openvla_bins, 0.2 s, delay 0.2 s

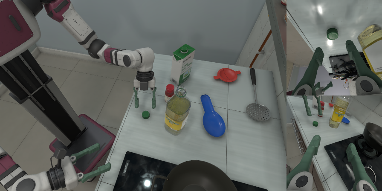R -141 205 598, 81 -25 54, 57 59 -58, 68. L 9 39 796, 3 91 42, 100 1 -9, 58. Camera 742, -5 -59 -81

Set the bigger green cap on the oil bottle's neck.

128 128 128 128 128 128 174 129 143 141 130 127 128 46
